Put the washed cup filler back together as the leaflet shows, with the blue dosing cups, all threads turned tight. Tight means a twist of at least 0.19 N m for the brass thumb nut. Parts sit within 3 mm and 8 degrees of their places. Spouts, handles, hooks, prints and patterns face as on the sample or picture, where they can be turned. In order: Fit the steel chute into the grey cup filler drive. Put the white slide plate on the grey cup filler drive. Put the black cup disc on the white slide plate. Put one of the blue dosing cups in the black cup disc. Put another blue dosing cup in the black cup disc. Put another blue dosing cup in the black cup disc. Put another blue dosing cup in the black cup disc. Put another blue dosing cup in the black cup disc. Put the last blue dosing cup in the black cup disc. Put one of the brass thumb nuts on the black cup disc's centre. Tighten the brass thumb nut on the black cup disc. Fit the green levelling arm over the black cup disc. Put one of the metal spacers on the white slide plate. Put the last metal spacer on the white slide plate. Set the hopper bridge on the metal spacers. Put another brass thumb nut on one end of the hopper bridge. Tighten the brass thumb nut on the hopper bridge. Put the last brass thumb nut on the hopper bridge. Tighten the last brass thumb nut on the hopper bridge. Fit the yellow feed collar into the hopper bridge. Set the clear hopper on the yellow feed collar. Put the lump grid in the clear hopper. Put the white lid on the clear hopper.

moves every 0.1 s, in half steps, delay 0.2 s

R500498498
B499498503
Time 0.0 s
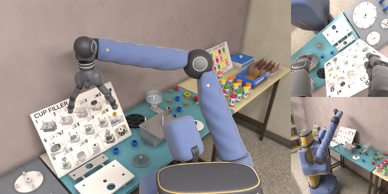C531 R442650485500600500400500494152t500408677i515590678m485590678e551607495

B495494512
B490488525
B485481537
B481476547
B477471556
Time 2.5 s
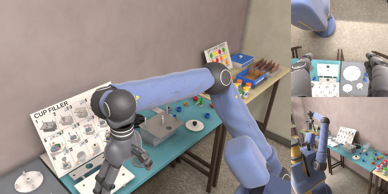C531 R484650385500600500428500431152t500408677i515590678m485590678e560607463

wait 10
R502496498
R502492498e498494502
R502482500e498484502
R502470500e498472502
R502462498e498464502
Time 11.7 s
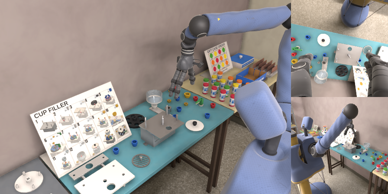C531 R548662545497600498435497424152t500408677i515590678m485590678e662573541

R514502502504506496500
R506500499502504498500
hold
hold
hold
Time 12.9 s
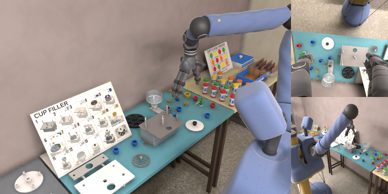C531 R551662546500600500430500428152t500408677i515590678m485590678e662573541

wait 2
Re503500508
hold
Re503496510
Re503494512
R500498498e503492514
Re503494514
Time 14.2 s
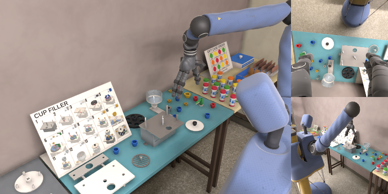C531 R551662546500600500430500428152t500408677i515590678m485590678e662568545

R500500496e502486518
Re502484518
Re500482520
Re500482520
Re500482520
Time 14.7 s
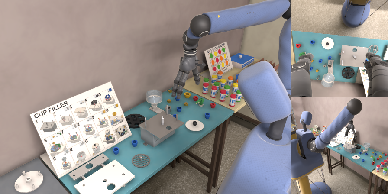C531 R551663546500600500430500428152t500408677i515590678m485590678e661562549

Re500484520
Re500484520
Re500482520
Re498482520
Re496480521
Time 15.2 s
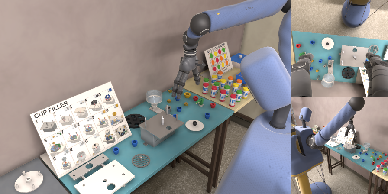C531 R551663546500600500430500428152t500408677i515590678m485590678e660556553

Re496480521
Re496480521
Re496482519
Re496482517
Re496482517
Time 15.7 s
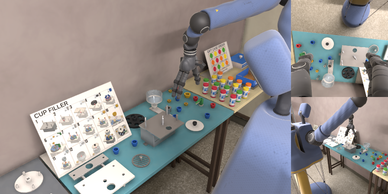C531 R551663546500600500430500428152t500408677i515590678m485590678e657549558

Re496482519
Re496482519
Re494482519
R502498498e494482519
Re494482519
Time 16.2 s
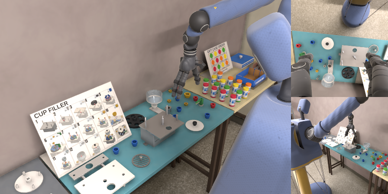C531 R551663546500600500430500428152t500408677i515590678m485590678e654543562

Re494482517
Re494482517
Re492484517
R500496496e492484517
Re492482517
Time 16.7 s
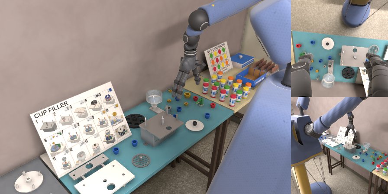C531 R551663546500600500430500428152t500408677i515590678m485590678e651536566

Re492482517
Re492482517
Re490482517
Re492484515
Re493490513
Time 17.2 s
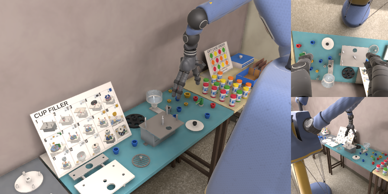C531 R551663546500600499430500428152t500408677i515590678m485590678e647530570

Re497492510
Re497492510
R502496496e497494510
Re497494510
Re497496508
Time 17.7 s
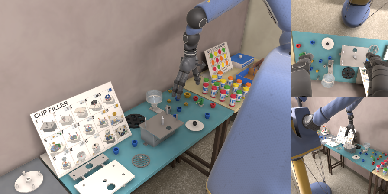C531 R551663546500600499430500428152t500408677i515590678m485590678e644526572

hold
Re501498506
R500494498
Re501498506
hold
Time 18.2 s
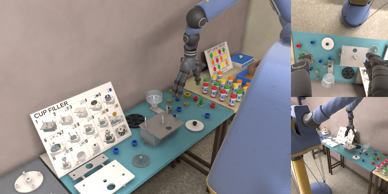C531 R551662546500600499430500428152t500408677i515590678m485590678e642523574

hold
hold
hold
R498480498e517514506
R495464507t500504500i500496500m500496500e528530513
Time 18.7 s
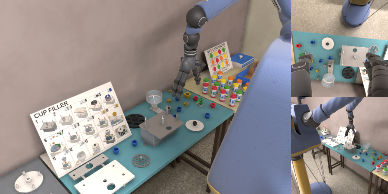C531 R551662546500600500430500428152t500408677i515590678m485590678e642523574

R484470536t500512500i500488500m500488500e524548522
R471482567e510546521
R461492585t500510499i500490499m500489499e493526513
R459496587502498500500t500508499i500489499m500489499e481510506
R459502585t500507500i500489500m500489500e474506505
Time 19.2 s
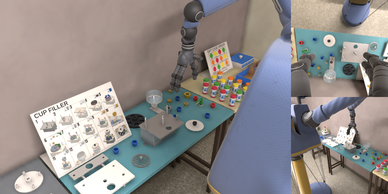C531 R547657557500600499430499428136t500420677i515579678m485579678e645531578

R461512583t500506500i500488500m500488500
R466534576t500506500i500487500m500487500
R471558567t500507500i500488500m500488500
R477576553t500508500i500488500m500488500e464542518
R482586538t500509500i500488500m500488500e464546518
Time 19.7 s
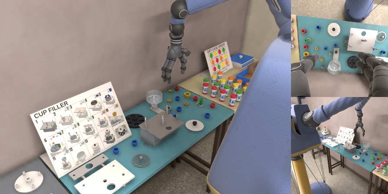C531 R536663580500600499431499428107t500430677i515560678m485560678e636537581

R489590525t500509500i500488500m500488500e468552518
R492594517t500509500i500488500m500488500e470556517
R495598511t500510500i500488500m500488500e472560517
R495596507t500510500i500488500m500489500e478568518
R498592502t500511500i500495500m500495500e490586521
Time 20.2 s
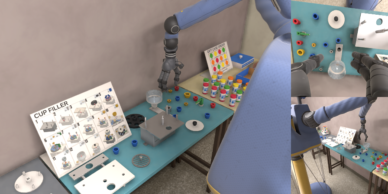C531 R532688590501600499431500428077t500444677i515543678m485543678e626549585

R498584500t500512500i500496500m500496500e494584519
R500562498t500512500i500498500e501570514
R500538496t500502500i500497500m500497500e509562511
R501516494t500511498i500489498m500489498
R502502496t500502500i500499500m500499500
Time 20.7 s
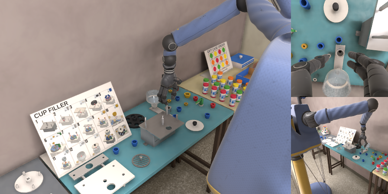C531 R531710591500600500431500428051t500461677i515534678m485534678e625568589

Rt500512498i500494499m500493499
Rt500500501i500505501m500505501
R500500498t500502501i500502501m500502501
R498514498e500530504
R498528498502498500500e501552506
